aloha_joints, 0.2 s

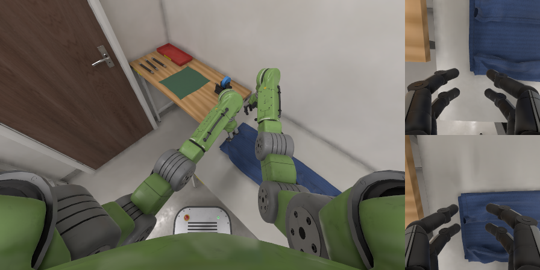R joints 8 23 49 32 134 123 -96, 636 -295 149, 7 -7 -99, -71 -70 0, 43, tips 18 -30 146, 18 30 147, -18 29 147, -18 -29 147. L joints -37 8 69 26 41 -120 123, 506 -121 150, 8 -7 -99, -69 -72 0, 42, tips 19 29 146, 18 -29 147, -18 -29 147, -18 29 147. Torso joints 750. Base. Head 0 58. Camera 103 -2 782, 53 0 -85, 0 -100 0
[-0.638, 0.146, 1.198, 0.454, 0.719, -2.087, 2.153, 0.34, 0.019, 0.029, 0.146, 0.018, -0.029, 0.147, -0.018, -0.029, 0.147, -0.018, 0.029, 0.147, 0.144, 0.397, 0.853, 0.563, 2.336, 2.145, -1.678, 0.34, 0.018, -0.030, 0.146, 0.018, 0.030, 0.147, -0.018, 0.029, 0.147, -0.018, -0.029, 0.147, 0.750, 0.000, 0.000, 0.000, 0.000, 1.013]

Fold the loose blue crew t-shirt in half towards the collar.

[-0.649, 0.157, 1.192, 0.446, 0.716, -2.087, 2.158, 0.34, 0.019, 0.029, 0.146, 0.018, -0.029, 0.146, -0.018, -0.030, 0.147, -0.018, 0.029, 0.147, 0.145, 0.398, 0.852, 0.563, 2.337, 2.144, -1.678, 0.34, 0.018, -0.029, 0.146, 0.018, 0.030, 0.147, -0.018, 0.029, 0.147, -0.018, -0.029, 0.147, 0.750, 0.001, 0.000, 0.008, -0.002, 1.013]
